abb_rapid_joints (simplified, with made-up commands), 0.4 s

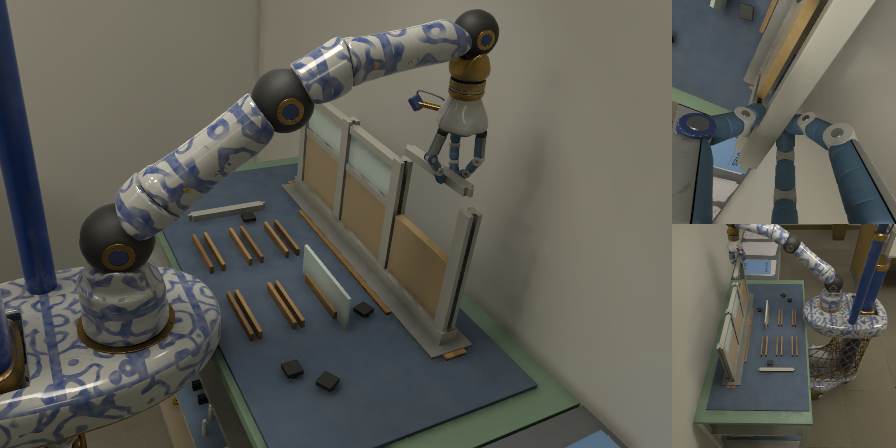R joints 9 43 0 35 0 98 -9, 637 -88 348, 7 0 -100, 100 1 7, 11, tips 0 -27 146, 5 5 145, -5 5 145. Torso joints 584. Base. Camera -46 -853 818, 43 74 -51, 89 -46 9
MoveAbsJ [9.2,43.1,0.5,34.8,0.5,98.0,-9.2], v10, fine, tool0;
g_MoveTo 11.0;
Set_thumb [0.0,-26.9,145.7];
Set_index [4.6,4.7,145.1];
Set_middle [-5.1,4.7,144.5];
Set_torso [583.9];
Set_base [0.0,0.0,0.0];

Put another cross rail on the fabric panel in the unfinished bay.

MoveAbsJ [10.9,43.6,1.8,36.2,2.9,97.3,-9.5], v30, fine, tool0;
g_MoveTo 28.7;
Set_thumb [0.0,4.8,128.6];
Set_index [-28.2,-16.2,111.1];
Set_middle [26.4,-15.0,112.5];
Set_base [0.0,-0.1,0.0];
